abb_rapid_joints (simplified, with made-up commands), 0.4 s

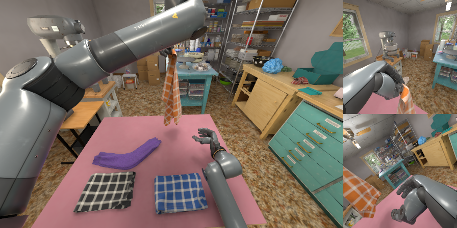R joints -13 7 -19 125 -9 -36 90, 561 -143 260, 63 70 -32, 74 -67 -1, 40, tips 17 18 123, 26 75 125, 6 75 125, -15 75 121. L joints 106 35 -62 80 52 -104 121, 679 5 646, 51 -24 -83, -57 -81 -12, 0, tips 17 -49 120, 25 -59 125, 6 -51 122, -13 -51 121. Torso joints 634. Base. Head 0 37. Camera 137 0 719, 80 0 -60, 0 -100 0
T_ROB_R: MoveAbsJ [-13.3,7.0,-18.6,124.7,-8.9,-36.1,90.2], v10, fine, tool0;
T_ROB_R: g_MoveTo 40.2;
T_ROB_R: Set_thumb [16.5,18.2,123.1];
T_ROB_R: Set_index [26.1,74.6,124.8];
T_ROB_R: Set_middle [5.6,75.3,124.6];
T_ROB_R: Set_ring [-15.1,74.9,121.1];
T_ROB_L: MoveAbsJ [105.7,34.8,-62.0,80.3,51.5,-103.8,120.8], v10, fine, tool0;
T_ROB_L: g_MoveTo 0.0;
T_ROB_L: Set_thumb [16.7,-48.6,120.1];
T_ROB_L: Set_index [24.6,-58.9,124.8];
T_ROB_L: Set_middle [5.6,-51.3,122.0];
T_ROB_L: Set_ring [-12.9,-51.1,120.9];
Set_torso [634.4];
Set_base [0.0,0.0,0.0];
Set_head [-0.1,37.1];

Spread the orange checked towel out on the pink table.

T_ROB_R: MoveAbsJ [-13.6,6.2,-20.5,124.0,-15.6,-36.3,94.9], v20, fine, tool0;
T_ROB_R: g_MoveTo 40.4;
T_ROB_R: Set_thumb [16.6,18.0,123.1];
T_ROB_R: Set_index [25.9,74.7,124.8];
T_ROB_R: Set_middle [5.6,74.7,124.5];
T_ROB_R: Set_ring [-14.9,75.0,121.1];
T_ROB_L: MoveAbsJ [108.9,28.1,-62.5,69.7,53.0,-109.4,128.4], v150, fine, tool0;
T_ROB_L: Set_thumb [21.6,-71.4,107.2];
T_ROB_L: Set_index [22.5,-37.7,115.6];
T_ROB_L: Set_middle [5.6,-46.5,120.1];
T_ROB_L: Set_ring [-13.1,-51.9,120.9];
